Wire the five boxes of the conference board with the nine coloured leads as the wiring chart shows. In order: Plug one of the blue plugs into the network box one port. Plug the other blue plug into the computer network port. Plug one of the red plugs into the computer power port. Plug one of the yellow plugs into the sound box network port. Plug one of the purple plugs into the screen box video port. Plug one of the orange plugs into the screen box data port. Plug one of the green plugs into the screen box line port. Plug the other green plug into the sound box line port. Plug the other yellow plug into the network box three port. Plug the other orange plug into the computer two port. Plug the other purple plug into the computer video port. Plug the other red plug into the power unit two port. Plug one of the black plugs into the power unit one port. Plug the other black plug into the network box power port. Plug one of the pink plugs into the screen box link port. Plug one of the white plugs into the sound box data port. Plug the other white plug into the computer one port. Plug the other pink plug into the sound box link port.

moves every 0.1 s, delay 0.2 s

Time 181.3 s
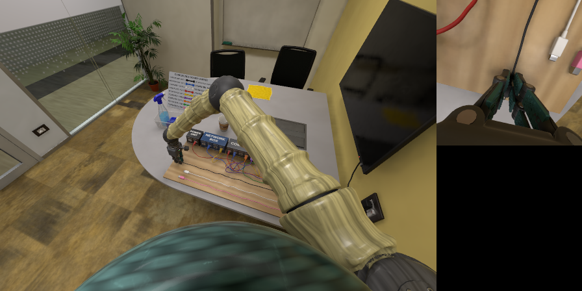C549 R434713406500600500466500406011e505568364

R509481514500525500500
R507488517500529500500
R506491518500530500500
R505493518500530500500e498499499
R504494517500529500500e497501499
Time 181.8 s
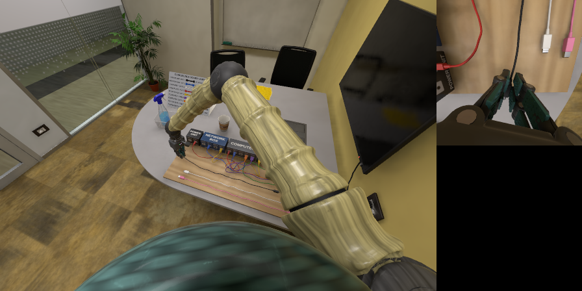C549 R439702411500600500434500425011e506558364

R504496517500529500500e497502499
R504495518500529500500
R504495518500529500500
R504496518501529500500
R504498519501529500500
